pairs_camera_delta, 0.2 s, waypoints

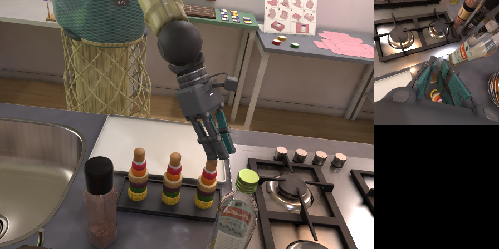R 68 51 666, 36 91 21, -59 39 -70, 14. Base. Camera 592, 11 -82 -56

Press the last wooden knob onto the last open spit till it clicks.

position x=+0 y=+1 z=+0 rotation rx=+0.1 ry=-0.1 rz=+0.2 grip=+19 | base forward=+0 left=+0 turn_left=+0.0
